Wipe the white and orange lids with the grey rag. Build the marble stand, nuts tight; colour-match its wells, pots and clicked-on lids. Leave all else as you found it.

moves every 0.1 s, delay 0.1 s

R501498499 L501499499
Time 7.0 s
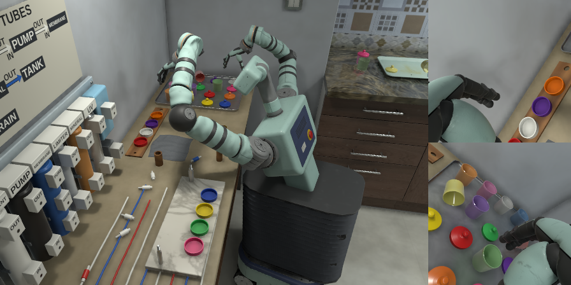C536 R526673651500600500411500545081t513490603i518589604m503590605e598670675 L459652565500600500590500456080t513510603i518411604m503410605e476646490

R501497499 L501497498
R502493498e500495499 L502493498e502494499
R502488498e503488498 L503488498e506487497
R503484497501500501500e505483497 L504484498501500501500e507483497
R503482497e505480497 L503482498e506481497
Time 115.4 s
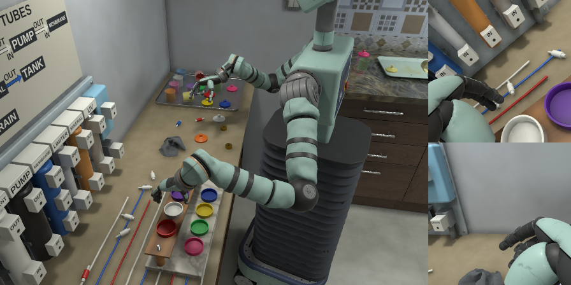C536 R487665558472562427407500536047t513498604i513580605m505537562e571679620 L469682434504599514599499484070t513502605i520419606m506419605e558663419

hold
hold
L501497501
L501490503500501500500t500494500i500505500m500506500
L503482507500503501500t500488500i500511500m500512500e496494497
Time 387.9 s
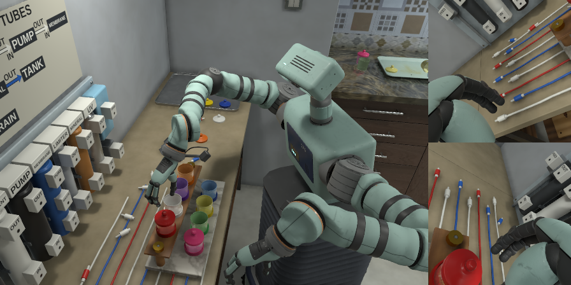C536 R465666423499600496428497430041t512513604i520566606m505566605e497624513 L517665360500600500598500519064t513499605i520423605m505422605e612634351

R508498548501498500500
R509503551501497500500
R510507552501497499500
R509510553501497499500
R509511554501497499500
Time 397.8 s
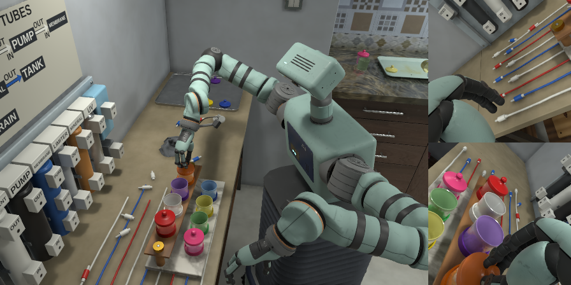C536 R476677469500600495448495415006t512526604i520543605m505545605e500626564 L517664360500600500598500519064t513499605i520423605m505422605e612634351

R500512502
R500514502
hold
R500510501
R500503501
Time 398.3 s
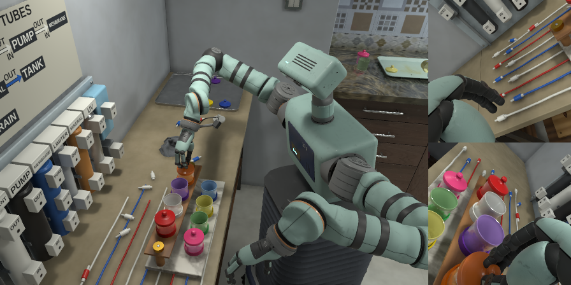C536 R476677469500600495448495415006t512527604i520544605m506546604e499627564 L518665361500600500598500519064t513499605i520423605m505422605e612634351

R500500501
R501499502
hold
hold
hold
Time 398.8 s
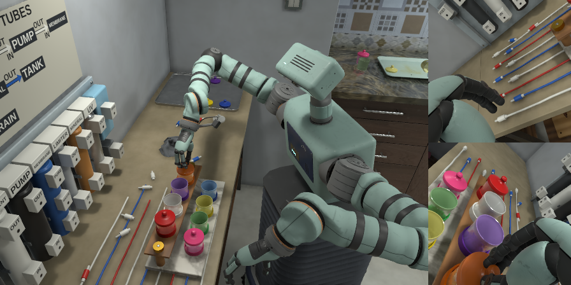C536 R476677469501600495448496415006t512527604i520544605m506546605e499626564 L517665360500600500598500519064t513499605i520423605m505422605e612634351

Rt501508498i499497499m499496499
Rt500499500i500499500m500499500
Ri500501500m500501500
Rt500498500i500501500m500502500
Rt500498500i500502500m500503500
Rt500498500i500503500m500503500
Rt501493500i500514500m500512500
Rt501488500i499520499m500520500
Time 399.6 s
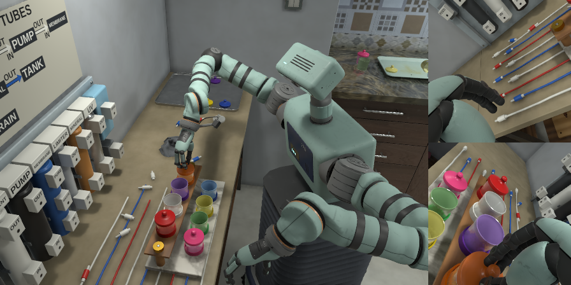C536 R476677469501600495448496415012t512523604i520547606m506548605e500626564 L517665360500600500598500519064t513499605i520423605m505422605e612634351

Ri500517500m500518500
Rt500494500i500509500m500509500
Rm500501500
hold
hold
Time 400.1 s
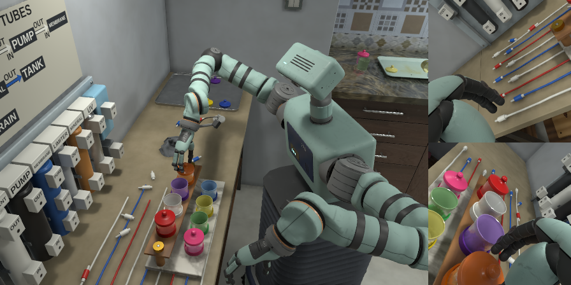C536 R476677469501600495448496415041t512512605i520566605m506567605e500626564 L517664360500600500598500519064t513499605i520423605m505422605e612634351

hold
R500493501
R501485501
R502481506
R502481516500501500500
R503487529
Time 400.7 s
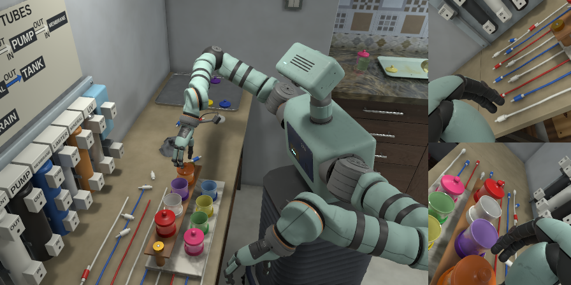C536 R476674469501600495448496415041t512512605i520566605m506566605e501625565 L517665360500600500598500519064t513499605i520423605m505422605e612634351

R505496541500502500500
R506503548501502500500
R506507551501502500500
R506508552501502499500
R506508552501502499500
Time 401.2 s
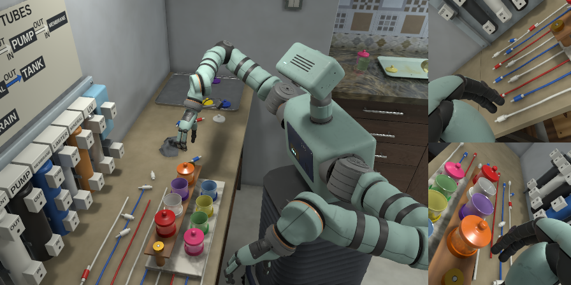C536 R478671492500600495445496417041t512512605i520566605m506566605e513627584 L517664361500600500598500519064t513499605i520423605m505422605e612634351

R506508552501503500500
R506509552501503500500
R506509552501502499500
R506508552501502499500
R506508552501502500500
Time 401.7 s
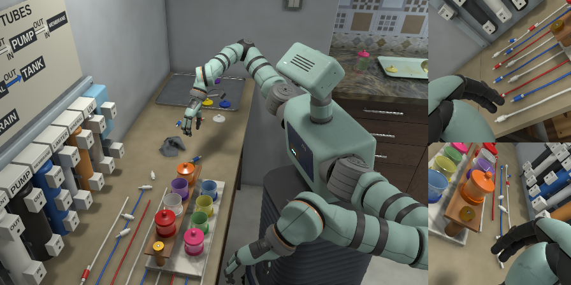C536 R481676517500600496442496419041t512512605i520566605m506566605e536631601 L517664361500600500598500519064t513499605i520423605m505422605e612634351

R506508552501503500500e541507512
R506508552502503500500e536508508
R505508551502502499500e532507506
R506508551501502499500
R506508551501502500500
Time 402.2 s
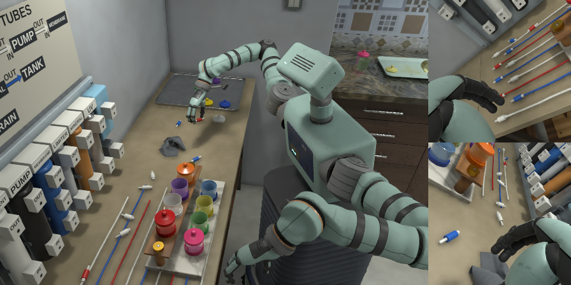C536 R484682549500600497438498422041t512512605i520566605m506566605e559634607 L517664361500600500598500519064t513499605i520423605m505422605e612634351

R506508552501503500500
R506508552501503500500
R506508551502502500500e514508500
R506508551502502500500e510507500
R505508551501503500500e507507501
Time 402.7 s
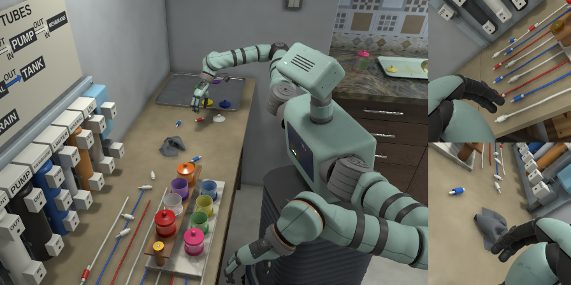C536 R487687577500600498434498425041t512512605i520566605m506566605e572638608 L517664361500600500598500519064t513499605i520423605m505422605e612634351

R505507551501503500500
R506508551501502500500
R506508550502502499500
R505508550502503499500
R505508551501503500500
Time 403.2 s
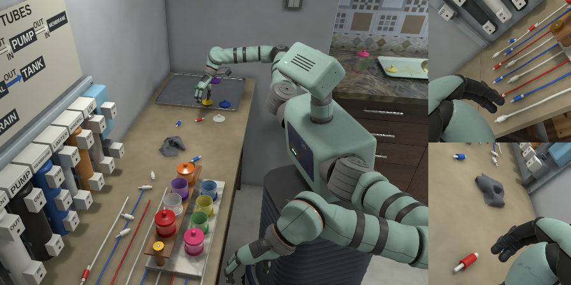C536 R489692603500600498432498427041t512512605i520566605m506566605e574640608 L517664361500600500598500519064t513499605i520423605m505422605e612634351

R505509550501502500500
R505512547502502500500e481511503
R504514537502502500500e485516502
R502514522e488513501
R501509510e492508501
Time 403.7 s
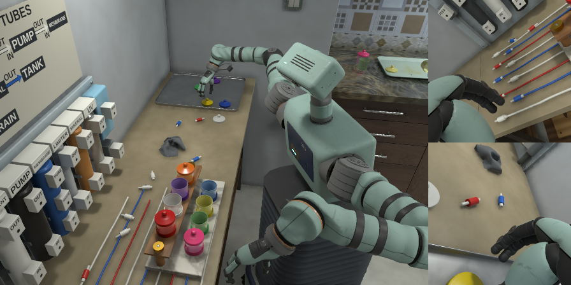C536 R492698630500600499428499430041t512512605i520566605m506566605e566645609 L517664361500600500598500519064t513499605i520423605m505422605e612634351

R500503503e497504500
R500499500501501500500e499499500
hold
hold
hold
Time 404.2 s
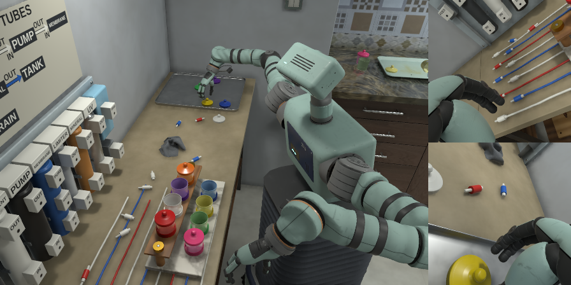C536 R492702634500600500427500431041t512512605i520566605m506566605e564647609 L517664361500600500598500519064t513499605i520423605m505422605e612634351

R501498500
Rt500504500i500497500m500498501
R502502499t500506500i500495500m500496501
R502506499i500495500m500495500e501507500
R501508499t500505500i500494500m500494500e500508500
R501509500t500505500i500494500m500494500e499507500
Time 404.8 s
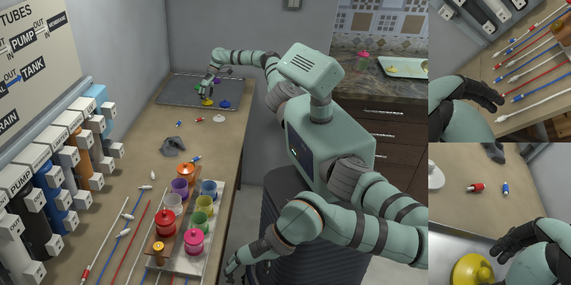C536 R493704634500600500427500431031t512517605i520561605m506562605e564648610 L517664361500600500598500519064t513499605i520423605m505422605e612634351

R501507500i500494500m500495500e500509500
R501504500t500504500i500494500m500494500e500508500
Rt500505500i500494500m500494500
Rt500505500i500494500m500494500
Rt500505500i500494500m500494500
